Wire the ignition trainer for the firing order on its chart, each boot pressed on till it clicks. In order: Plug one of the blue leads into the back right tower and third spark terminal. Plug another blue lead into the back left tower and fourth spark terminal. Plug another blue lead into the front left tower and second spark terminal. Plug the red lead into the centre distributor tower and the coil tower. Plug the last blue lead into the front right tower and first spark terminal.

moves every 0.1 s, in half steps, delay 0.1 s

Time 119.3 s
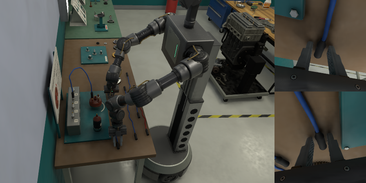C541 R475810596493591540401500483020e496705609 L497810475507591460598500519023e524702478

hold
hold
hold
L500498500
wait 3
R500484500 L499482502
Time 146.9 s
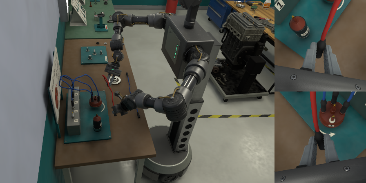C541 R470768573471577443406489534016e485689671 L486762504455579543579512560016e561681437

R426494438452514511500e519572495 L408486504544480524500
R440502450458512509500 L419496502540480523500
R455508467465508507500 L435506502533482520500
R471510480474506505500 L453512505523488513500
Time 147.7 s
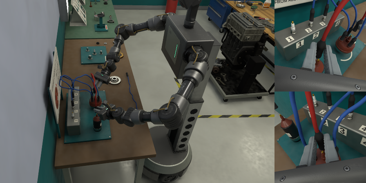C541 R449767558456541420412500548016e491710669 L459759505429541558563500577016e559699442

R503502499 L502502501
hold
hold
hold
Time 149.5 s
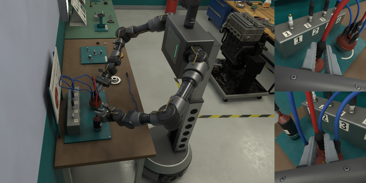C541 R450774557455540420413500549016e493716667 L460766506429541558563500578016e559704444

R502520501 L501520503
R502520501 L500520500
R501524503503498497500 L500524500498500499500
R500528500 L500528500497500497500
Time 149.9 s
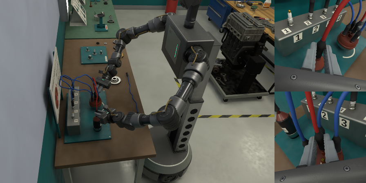C541 R450777557455539420413500549016e494718666 L460769506429540558563500578016e558706445

R502530501506500496500 L500528500
R502532501 L500532500496500494500
L500530500497500492500
R501524503
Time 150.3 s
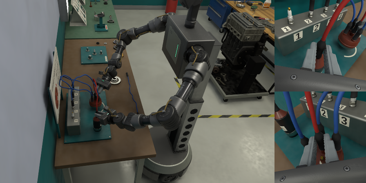C541 R450779557455539420413500549016e495720665 L460772506428540557563501578016e558708446

hold
hold
R501514503503498497500 L500514500500500496500e496494500
R499506502 L500506500501500498500
R500500500503498499500 L500500500
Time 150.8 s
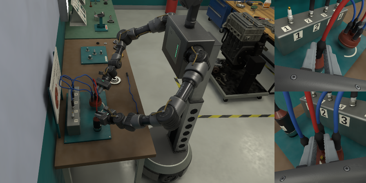C541 R450779557455539420413500549016e495720665 L460772506428540557563501578016e557707446

R502496501 L500496500
R502494501500500500500
hold
hold
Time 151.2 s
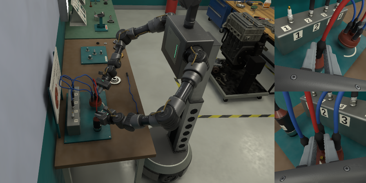C541 R450779557456540420412500548016e494719666 L460772506429541557563500578016e558706446

R501496503500500500515 L500496500500500500514
R501496503500500500507 L500498500500500500507
R501498503
L504502502
L502502501
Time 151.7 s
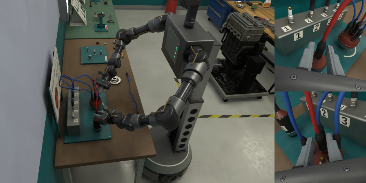C541 R450779557456540420412500548025e494719665 L460771506429541557563500578023e557706446

hold
hold
hold
hold
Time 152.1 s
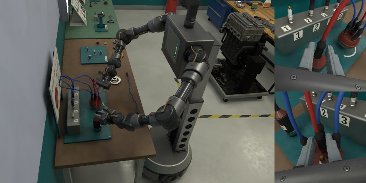C541 R450779557456540420412500548023e494719666 L460771506429541557563500578023e557706446

hold
hold
R509498515 L513498490
R518494531 L527496481
R523488544507498499500 L537498493493506497500
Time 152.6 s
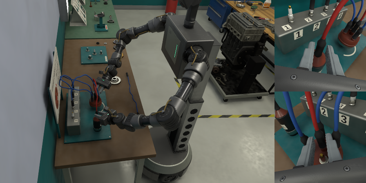C541 R452779559456540420412500548023e495719667 L462771505429541557563500578023e558706445

R530486549519494497500 L541504517486512492500
R536494560530488495500e480434544 L546514530476518486500
R543506569539484494500e478422539 L553522534466522482500
R546514577544484492500e483428532 L557524534461526480500
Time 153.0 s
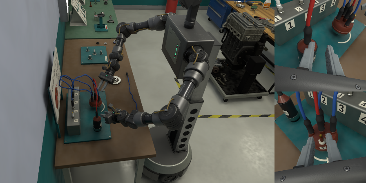C541 R459777571462554425410495543023e493710677 L471773508438553558570505571023e560701442

R550518583546484493500e486432524 L562526534460526477500
R555522589548482494500e487436516 L564528534457526478500
R554524591549482492500 L564528534456524480500
R554526595549484492500 L564530534456522480500
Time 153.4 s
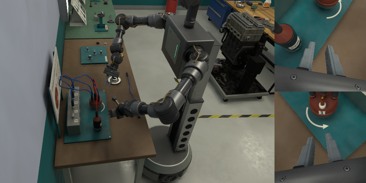C541 R470781589473577443405487528023e490696683 L485779515458577548583513554023e553693444

R553526597549484492500 L562532534455520478500
R554528600549484492500 L561532536455518478500
R555528604548484494500 L560530537454516479500e404482593
R555528609548484494500 L560530537454514479500e400484613
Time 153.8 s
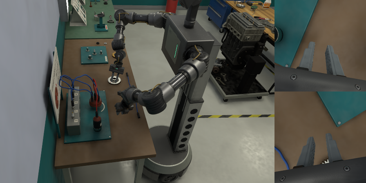C541 R481787609482594470402485512023e488687683 L498785523476594525592514537023e538688454

R554526611547484491500e495500485 L560530539454512479500
R554526612549484492500e500524494 L563530543454510479500
R554528617548484494500e501530487 L564530543454506479500
R555530619548486494500 L566530546454504479500
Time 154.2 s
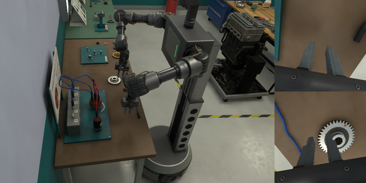C541 R493793633489599501401489496023e488687681 L511792531491599494596510524023e519687480

R553528619546486493500 L567530549457504478500e465534678
R546524605542486493500 L566528544463502481500e482528667
R535518585535488495500 L556522538470500484500e499528631
R524514564525492497500 L544518529480500490500
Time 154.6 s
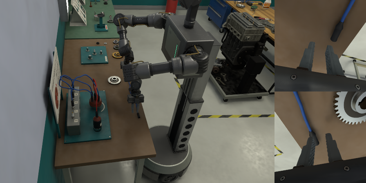C541 R503798656492595530402497483023e487692677 L524798540505594466598503520023e511693516

R513510542518496499500 L535514521491500494500
R507506520512498498500 L520508510
hold
hold
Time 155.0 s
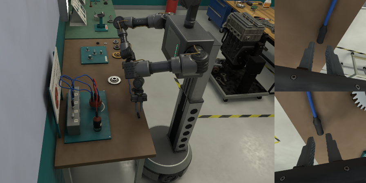C541 R506800664492591540402500480023e487696675 L530800544508591460598500520023e512698527

hold
R502510501500500500508 L501508503500500500508
R503520499 L501518503
R503530499 L501530503
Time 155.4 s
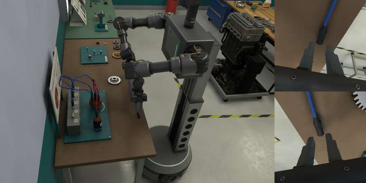C541 R506801664492591540402500480023e487697674 L530801544508591460598500520028e512698528

R501534498 L499534502
R500532500 L499532502
R502526501 L501524503
R502516501 L500516500
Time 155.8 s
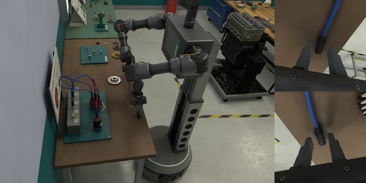C541 R506808664492591540402500480031e489702673 L530808544508591460598500520031e514704529

R501510498 L500510500
hold
L500502500
hold
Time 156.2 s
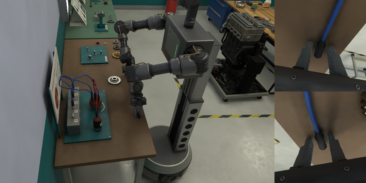C541 R506810664492591540402500480031e489704673 L530810544508591460598500520031e515705530

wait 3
L501498498
hold
L501500498
hold
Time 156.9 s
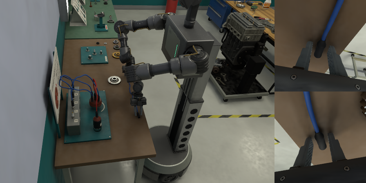C541 R506810664492591540402500480031e489704673 L530810544508591460598500520031e515705529

hold
hold
R502500501500500500469 L500500500500500500469
hold
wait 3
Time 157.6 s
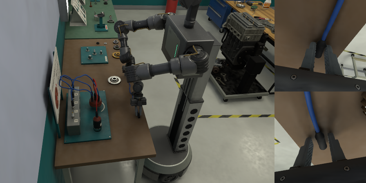C541 R506810664492591540402500480031e489704673 L530810544508591460598500520016e515705529

hold
hold
hold
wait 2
R499484497 L499480497
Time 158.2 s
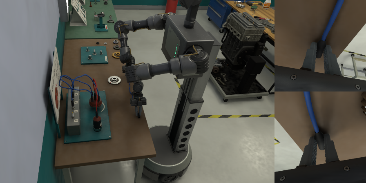C541 R506810664492591540402500480016e489704673 L530810544508591460598500520016e515705529

R498468495497502501500 L495460496502498501500
R494450483488504502500 L488440487507494505500
R492438467480506501500 L477428476513486510500
R485430442470510501500 L456420459523478518500
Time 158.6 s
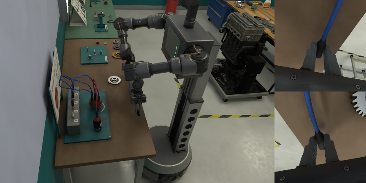C541 R505802662492593535402498482016e488699676 L528800542507593464597502523016e512699525

R474430420460512503500 L440420441530472523500
R467434405454514503500e513440559 L430428428533468526500
R463440394451514504500 L423436423534468529500
R459446388449514503500 L418442421535470531500
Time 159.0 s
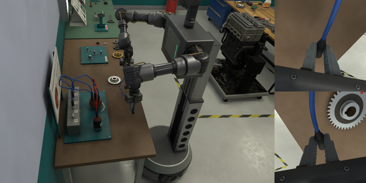C541 R500788644492599507401493492016e489686687 L515784530495599485589511544016e512682496

R455452387449514503500 L416446420534472533500e586462336
R452456385448514505500 L416448420533472535500e598474354
R450458385448512505500 L412450423533474535500
R445462385448512505500 L410450425533478535500
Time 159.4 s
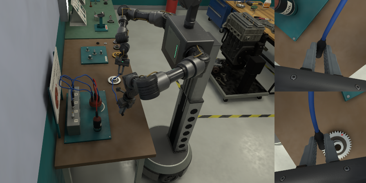C541 R490778620488595472401489506016e493683694 L497772513472596506573517566016e529673462

R443464386450514506500e507530503 L408452428533482535500
R441466385448514505500e505538493 L404454433535484536500
R436468386448512505500 L398454437535486536500
R434476391450512506500 L394458448537488537500
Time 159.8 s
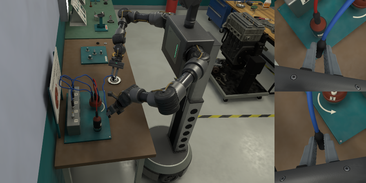C541 R478769595482579441402491519016e494689694 L477762497448582523559516579016e551675443

R431480392451512504500 L384460462537490537500
R433488404453512505500 L376470482536494534500
R437498416457510504500 L369480505535496531500e455556538
R446508437466508504500 L371498530531496525500e431560558
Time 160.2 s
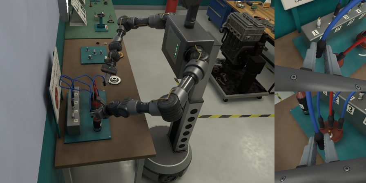C541 R464765573474554420404496529016e494702687 L451754490428558538551508586016e555684441

R455516456475506503500 L381510549524498521500
R470520473485504500500 L402520555516498513500
R482518486 L425522552510498508500
R490514492 L449522542
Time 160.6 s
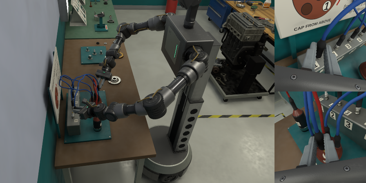C541 R455768565471541414405500532016e495712679 L428755498421542544549501587016e540696454

R495510496 L465516533
R499506497 L483512521
hold
hold
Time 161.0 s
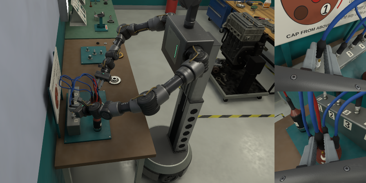C541 R454770564471541414405500532016e495713677 L421758503420541544548500587016e533701464

hold
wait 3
L501500503
hold
hold
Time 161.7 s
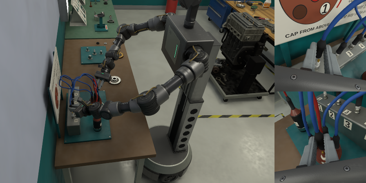C541 R454770564471541414405500532016e495714677 L421758503420541544549500587016e533701464

hold
R504506500497500501500 L503504503502500501500
R507512499 L503510508
R506516500 L503516508502500501500
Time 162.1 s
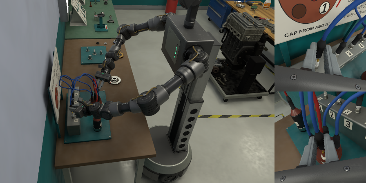C541 R454771564471540413405500532016e495714677 L422759504420540545549500587016e533701464

R502514501499500502500 L503516503
R500516500 L502516501
R501516498 L500514500
R503514499 L500514500
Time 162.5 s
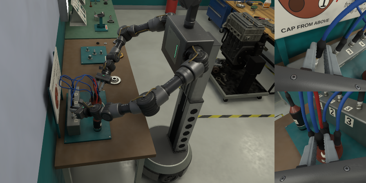C541 R455774563470540413405500532016e496717676 L422762505420540545549499587016e533704465

R500516500 L502516501
R499518502 L502518501
R502520501 L502520501
R502520501 L500520500
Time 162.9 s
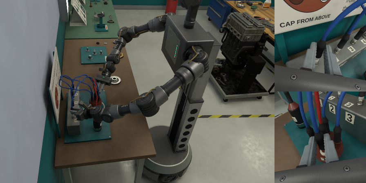C541 R455778563470540413405500532016e497719675 L422766505420540545549499587016e533706467

R500520500 L500520500
R500524500503500499500 L500524500499500497500
R500528500505500498500 L500530500498500495500
R499528502 L500528500
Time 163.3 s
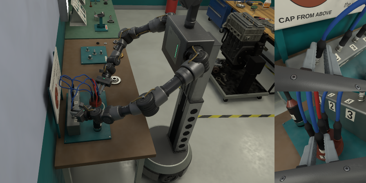C541 R455780563470539413405499532016e498721673 L422769505420539545549500587016e533709469

R499532502506500496500 L500532500498500495500
L500532500
R499524502
L500524500499500493500
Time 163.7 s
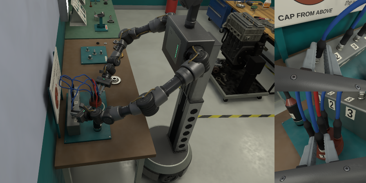C541 R455782563470539413405499533016e498722672 L422770505419539544548501588016e533710471

hold
R499522502
R499514502503500497500e496494498 L500516500500500496500
R499506502501500498500 L500506500501500498500
R499500502 L500500500
R500496500 L500496500
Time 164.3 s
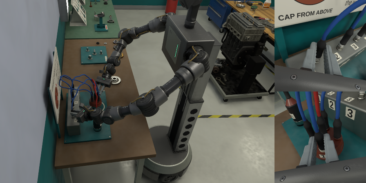C541 R455782563470539413405500533016e498721673 L422770505419539544548500588016e533710470

L500494500
hold
hold
R499496502500500500515 L500496500500500500515
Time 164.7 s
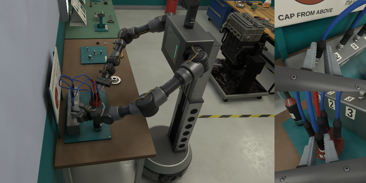C541 R455782563470540413405500533016e497721673 L422770505420540544548500588016e533709469

R499498502499500502507 L500496500500500500507
L500498500
R504502502500500500500
hold
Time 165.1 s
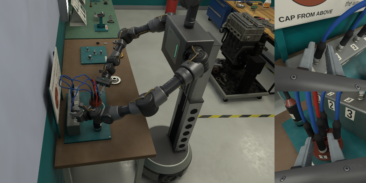C541 R455781563470539413405499532024e497720673 L422769505420540544548500588023e533709469

hold
hold
R500500500
L502500501
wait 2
